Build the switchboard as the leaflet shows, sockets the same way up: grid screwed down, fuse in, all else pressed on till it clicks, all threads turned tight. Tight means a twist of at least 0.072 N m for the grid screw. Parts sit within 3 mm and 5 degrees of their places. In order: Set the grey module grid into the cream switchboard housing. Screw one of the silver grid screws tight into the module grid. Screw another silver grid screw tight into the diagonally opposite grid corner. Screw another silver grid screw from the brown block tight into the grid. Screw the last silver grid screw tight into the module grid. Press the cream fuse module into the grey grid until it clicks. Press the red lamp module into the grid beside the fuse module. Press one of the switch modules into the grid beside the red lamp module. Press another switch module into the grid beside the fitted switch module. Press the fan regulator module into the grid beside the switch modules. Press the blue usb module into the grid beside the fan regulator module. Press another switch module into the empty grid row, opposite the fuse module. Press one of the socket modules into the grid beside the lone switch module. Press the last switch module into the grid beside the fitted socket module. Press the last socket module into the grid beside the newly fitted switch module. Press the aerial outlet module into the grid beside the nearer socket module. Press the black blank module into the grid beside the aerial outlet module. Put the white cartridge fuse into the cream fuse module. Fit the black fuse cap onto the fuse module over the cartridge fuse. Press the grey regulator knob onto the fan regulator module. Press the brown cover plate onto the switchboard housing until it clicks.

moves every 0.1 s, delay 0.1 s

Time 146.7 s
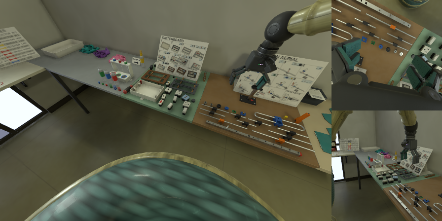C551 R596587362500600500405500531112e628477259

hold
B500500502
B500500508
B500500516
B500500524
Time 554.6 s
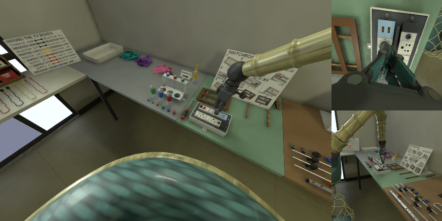C551 R578625356500600500423500436000e622484281

R505503478500542500500e472476493
R505503477500544500500e469476493
R506503477499544500500
R506503477499544500500
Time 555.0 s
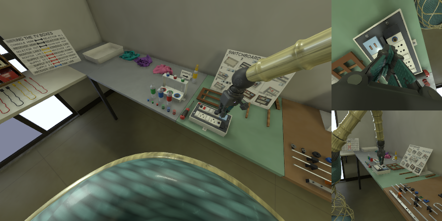C551 R580627346500600500400500495000e610474278

R505503478500541500500
R504502482500535500500
R503503486499527500500e480491500
R503507492499517500500e488497505
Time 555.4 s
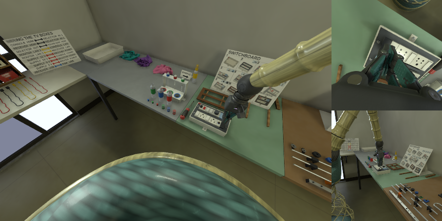C551 R582628339500600500412500547000e597468277

R502511495499509500500e492502510
R500512498e495504511
R499510499500501499500e497504509
R500505500e498503505
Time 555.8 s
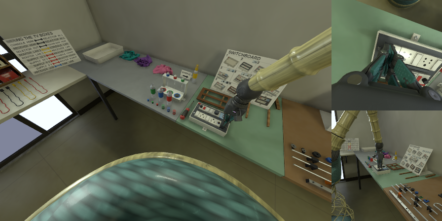C551 R583633337500600500416501554000e595469281

Re499501502
R500500500
hold
R499501500
R499505500
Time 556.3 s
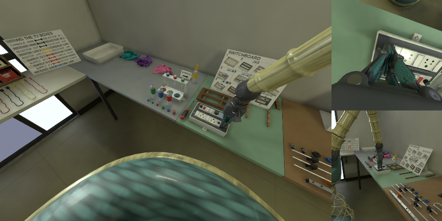C551 R583633337501600500416501554000e594469282

R499509500
R500510500
R500508500
R500507500
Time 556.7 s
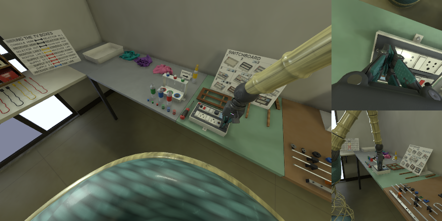C551 R583636337501600500416501554000e594471285

R500509500
R500510500
R500511500
hold
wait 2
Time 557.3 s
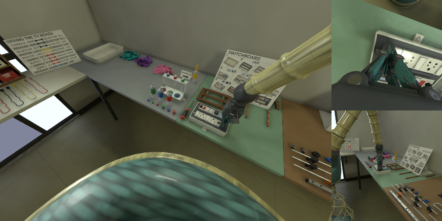C551 R583637338501600500416501554000e594471286

R500506500
R500501499
R500496499
R500491499
R499486500
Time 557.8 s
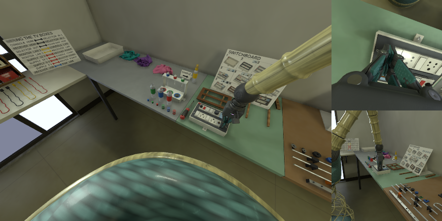C551 R583635337501600500416501554000e593470283

R500486500
R500492500
hold
hold
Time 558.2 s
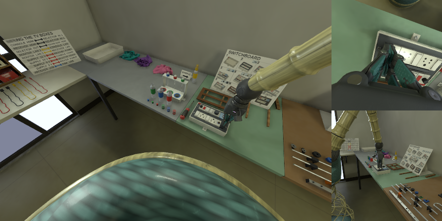C551 R583631337501600500416501554000e594468280

R500495501500500500532
R500490502500499500500
R503491507500494500500
R506495515500487500500
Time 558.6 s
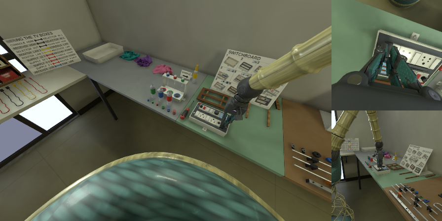C551 R583628338501600500415501553032e596467278

R510501527500478501500e533517505
R514505538500470500500e542527511
R518508546500463500500e546535516
R519508551500458500500e546540517
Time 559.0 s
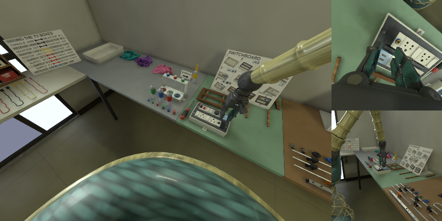C551 R588629351500600500402501518032e612478282

R519508553501457500500e544543518
R520508553501457500500
R520508552501457500500
R519508551501458500500
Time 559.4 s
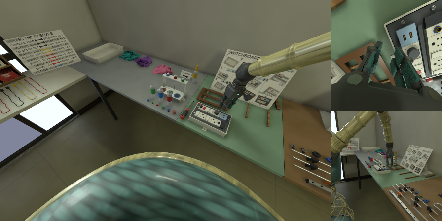C551 R597633373500600499411500455032e629498290

R516507545501463500500
R513506536501470500500e513532515
R508508523501480500500e508523511
R503511513501489499500e503515509
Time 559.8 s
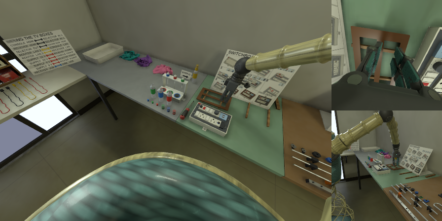C551 R604636391500600499443499418032e635512297

R500512506e500508507
R499510502501499500500e499504504
R499506499e500501501
R499502499e500501500
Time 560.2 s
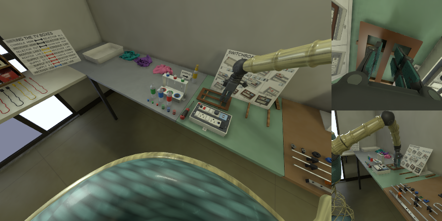C551 R604641393500600500449500414032e635514299

hold
hold
hold
hold
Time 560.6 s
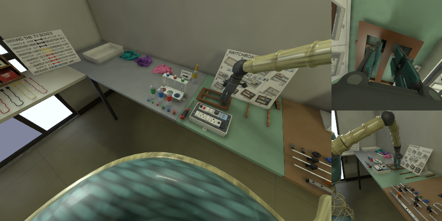C551 R604641393500600500449500414032e635514299

R500503499
R500506500
R499508500
R499507500
R500504499
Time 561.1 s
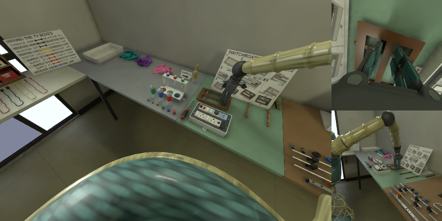C551 R604643393500600500449500414032e635515300

hold
hold
hold
R499500500500500500468
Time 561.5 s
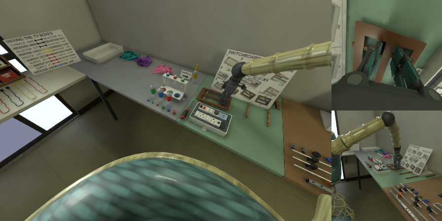C551 R604644393500600500449500414032e635516300

hold
hold
hold
hold
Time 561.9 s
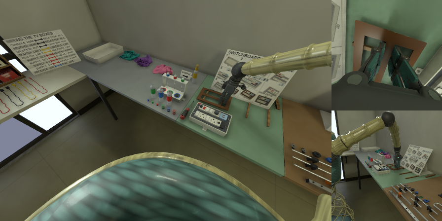C551 R604644393500600500449500414019e635516300

hold
R500498500
R500493500
R499486499
R498476495
R495468489e501481484
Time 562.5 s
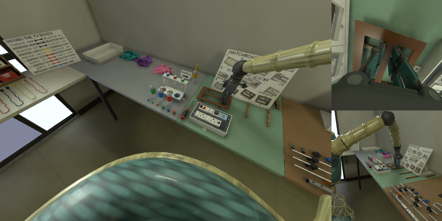C551 R604638392500600500449500414019e635512298

R489468476500501499500e502476478
R482475462e500473474
R478485452500500498500e498472473
R476492446499501498500e496473474
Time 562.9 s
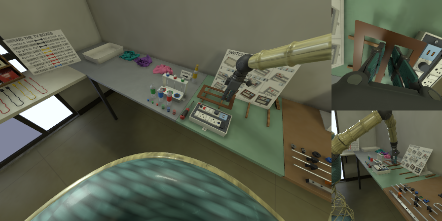C551 R597628377502600501448502415019e635500287

R474495444499501499500e494473475
R475496444499501499500e493474476
R477496450e492478480
R481498458499501499500e493483485
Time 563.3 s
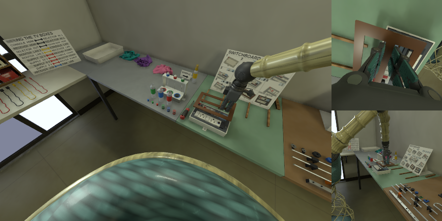C551 R587626354504600501447503415019e631489277

R487503472
R492509484
R497512493
R499511498500500500500
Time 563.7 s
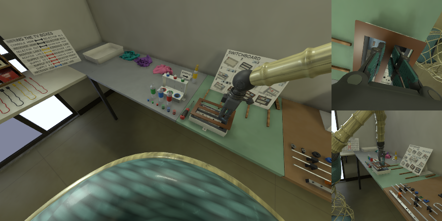C551 R583629346505600500446503416019e629487276

R499506500
hold
hold
hold
R499503501
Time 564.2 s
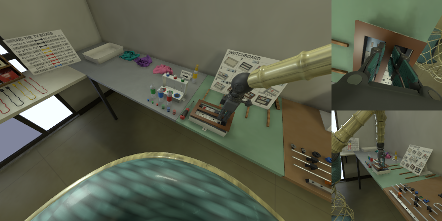C551 R583631346505600500446503416019e629487277

R498506501
R499507501
R500506501
R500505500
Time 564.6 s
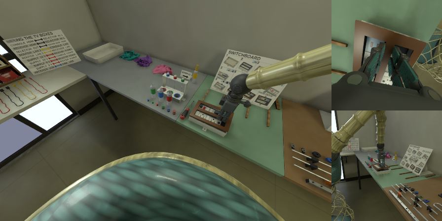C551 R583633346505600500446503416019e628488280

R500503500
R501501500
R501501500
R501501500500500501500
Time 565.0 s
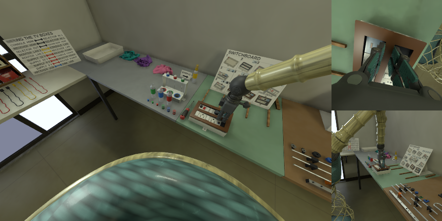C551 R583635346505600500446503416019e628488280

R500502500499500502500
R500503500499500502500
R500503500499500502500
hold
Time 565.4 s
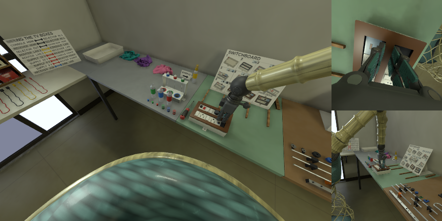C551 R583636346503600499446501416019e630491280

hold
R499500500500500500510
R499500500500500500507
hold
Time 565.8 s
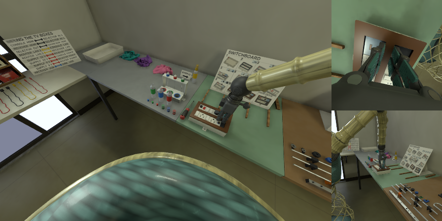C551 R583636346502600498446500416028e631491280

hold
R500500500
hold
hold
R500497500e503501497
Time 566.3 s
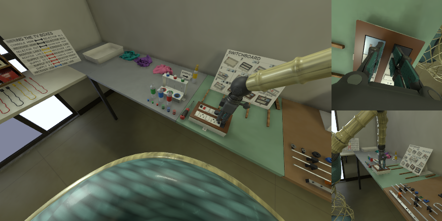C551 R583636346502600498446500416027e631491280

R500494500e504500495
R500495500
hold
hold
